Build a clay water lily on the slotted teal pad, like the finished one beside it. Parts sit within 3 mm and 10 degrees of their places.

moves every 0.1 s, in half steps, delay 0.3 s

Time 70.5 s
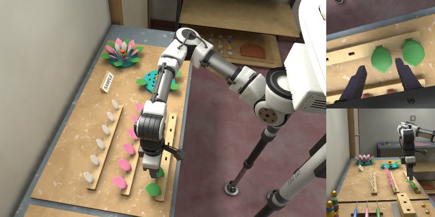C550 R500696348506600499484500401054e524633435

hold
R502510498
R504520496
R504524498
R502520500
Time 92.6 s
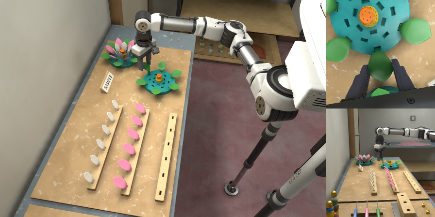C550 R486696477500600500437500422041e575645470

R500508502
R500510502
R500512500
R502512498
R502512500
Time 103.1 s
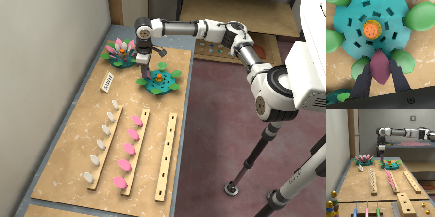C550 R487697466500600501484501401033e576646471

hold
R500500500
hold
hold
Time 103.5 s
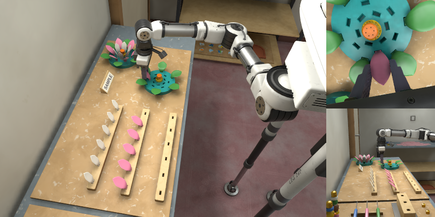C550 R487699466500600501484501401033e576647471

R500500500500500500507
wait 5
R500488500e504486500
R500474500
R500460500
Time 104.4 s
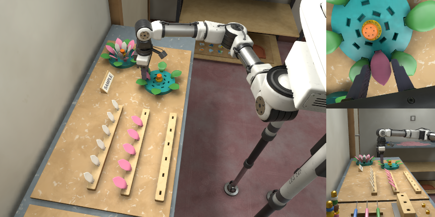C550 R487699466500600501484501401040e576647471

R500456494
R498456472
R495458444500500498510
R491470418e476476492
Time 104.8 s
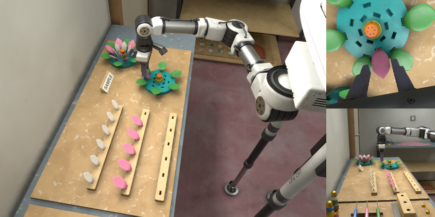C550 R487693466500600501484501401040e576644471

R491482406500500498500
R491494398
R491498398498500496500
R489500396e454494485
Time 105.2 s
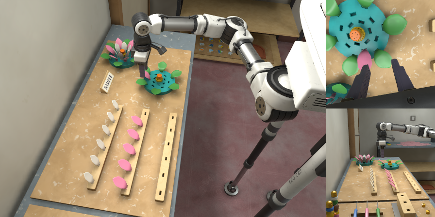C550 R486686454501600501484501401044e573640470

R489500396498500496500e454488483
R489500398
R491502398500500498500
R489506398500500498500
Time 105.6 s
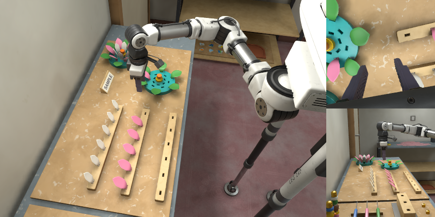C550 R484685432503600500484500401050e566639467

R489510400e444496471
R491522414498500498500
R495532432
R497530462
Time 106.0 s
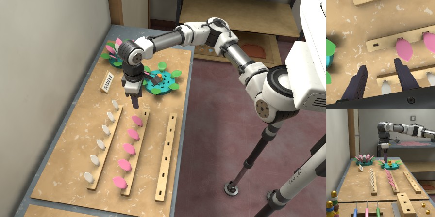C550 R481686411504600500484501401050e554638462

R498516486
hold
hold
R500516502
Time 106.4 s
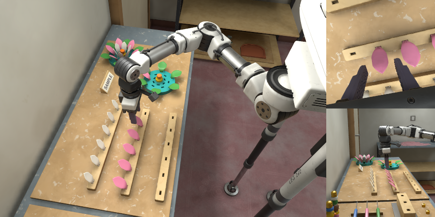C550 R480691400505600499484500401050e546640458

R502532504
R504536502
R502530500
R502522500e500504500
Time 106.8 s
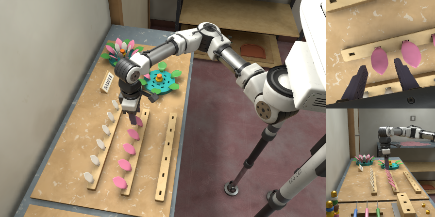C550 R480693400505600499484500401050e546641458

R500514500
hold
R500502500
R500500500500500500481
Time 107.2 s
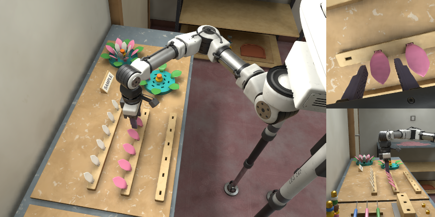C550 R481699400505600499484500401050e547644458

hold
hold
hold
hold
R500500500500500500497
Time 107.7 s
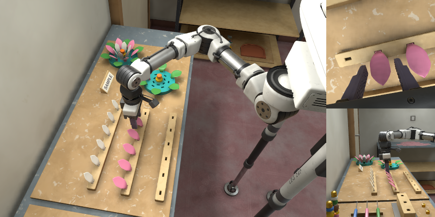C550 R481699400505600499484500401049e547644458

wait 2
R500490500
R500478500
R500458500
R500442500
R498426500e496460492
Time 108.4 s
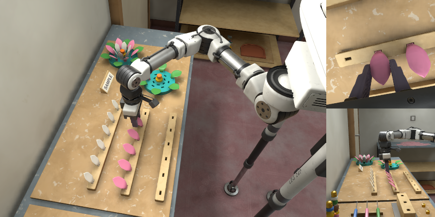C550 R481699400505600499484500401033e547643458

R500424500e498456492
R500448500
hold
hold
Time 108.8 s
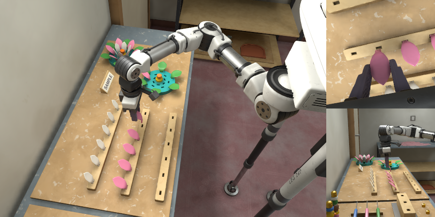C550 R481688400505600499484500401033e547638458

hold
R504488520500490500500
R509476544500476500500e528492516
R515476576500456502500e554472525
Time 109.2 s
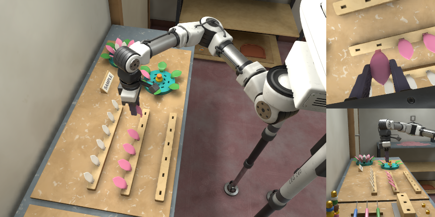C550 R481681400505600499484500401033e547635457

R521484600500436504500e568478531
R526492618498422504500e577504537
R526498622496414504500e583506535
R526504624498414504500e582498529
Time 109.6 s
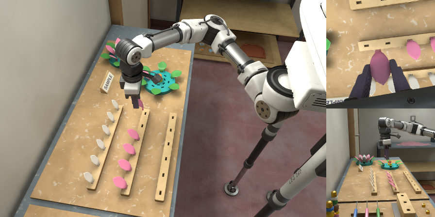C550 R482678408505600500501500400033e552632460

R526508618498422504500e572506523
R523522600498442502500e558524519
R519536578498462500500e538530513
R513544548500480500500e526528510
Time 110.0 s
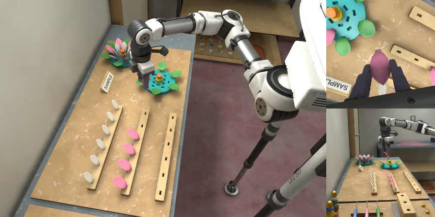C550 R487677433501600501555500416033e569632467

R508548524e514524506
R506550510
R504546504
R502534502
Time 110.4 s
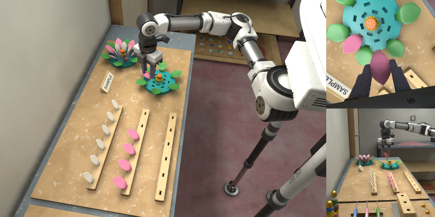C550 R491683449500600500577500437033e578637470

R502520500
R500508500
hold
hold
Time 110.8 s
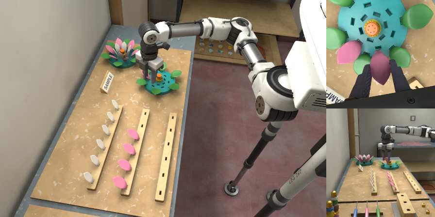C550 R492692451500600500578500437033e580642471

hold
R500502500
R502506500
R502510500502500498500
R500510500
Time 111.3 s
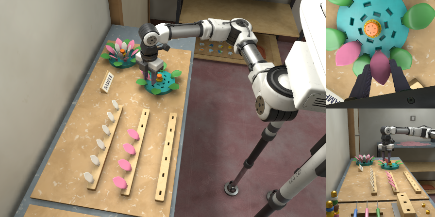C550 R492693451500600500578500437033e580643471

R500510500
R500512500
R500512500
R500512500
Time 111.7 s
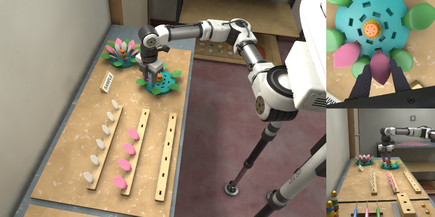C550 R492695451501600501578500437033e579643471

R500510500
R502508502
R500506502
R500504500
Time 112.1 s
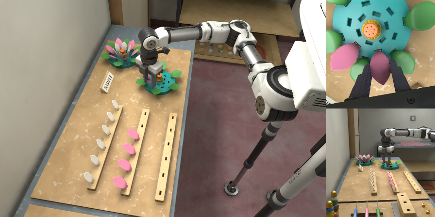C550 R492698451501600501578500437033e579645471

hold
hold
hold
R500500500500500500507
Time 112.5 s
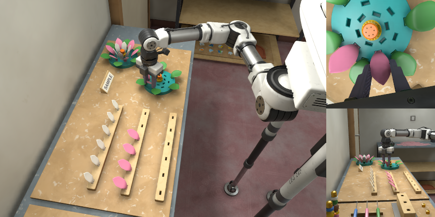C550 R492699451501600501578500437033e579645471

hold
hold
hold
hold
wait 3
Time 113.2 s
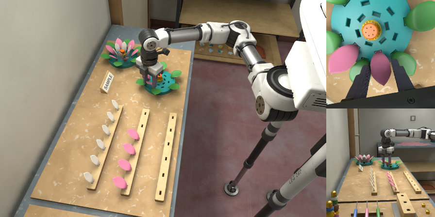C550 R492699451501600501578500437040e579645471

R500488500
R500474500e504482500
R500462500e500472498
R500456496500502500500
R494454468500512500500
R485456436500526500510
R477470402502542498500e446472485
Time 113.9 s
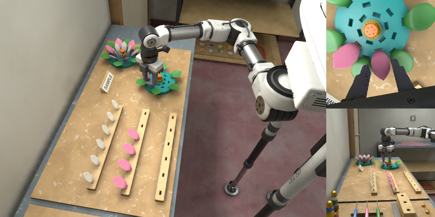C550 R493694451501600501578500437040e580642471

R474484384502554498500e434468479
R472494376502562498500
R472498374502566498500
R472500372502566496500e415480461
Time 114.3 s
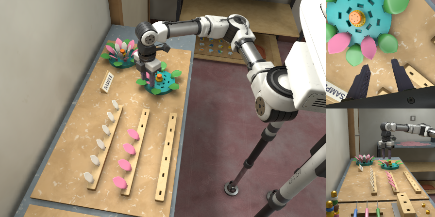C550 R490686440501600501566500425040e574637469

R472502372502564496500e413476453
R472504376500560498500e415482449
R472510380500554498500e419490447
R477522398500542500500e433498453
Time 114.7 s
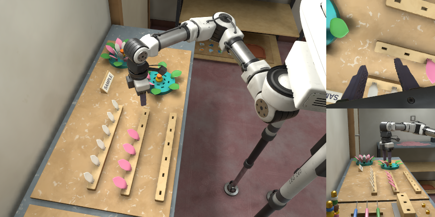C550 R484685414504600501527500404050e557633463

R481534422500528500500
R489528456
R496516484
hold
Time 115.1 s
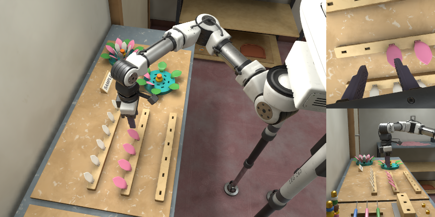C550 R479687389506600500490501401050e541630452

hold
hold
R502516500
R504530502
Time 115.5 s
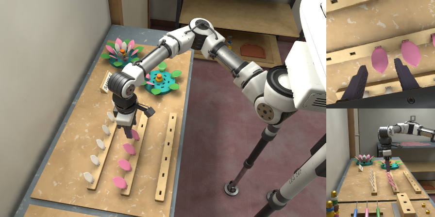C550 R478691384506600499484500401050e537632449

R504536502
R502530502
R502522500
R500514500
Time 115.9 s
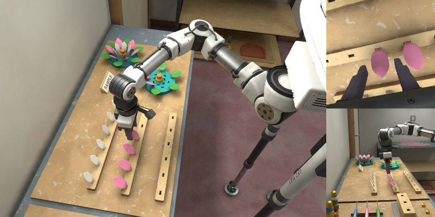C550 R478695384505600499484500401050e537633450

hold
hold
R500500500500502500481
hold
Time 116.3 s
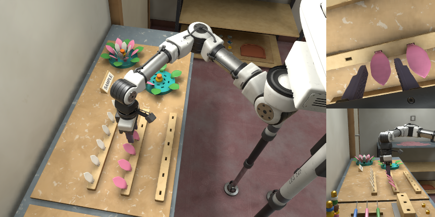C550 R478699384505600499484500401050e537636450

R500500500500500500500
hold
R500500500500500500496
hold
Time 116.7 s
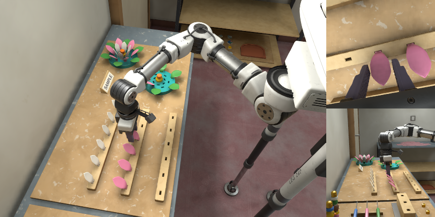C550 R478700384505600499484500401035e537636450

hold
R500490500
R498476500e502482498
R498456500e502474496
R498440500e504468496
R500428500e506464496
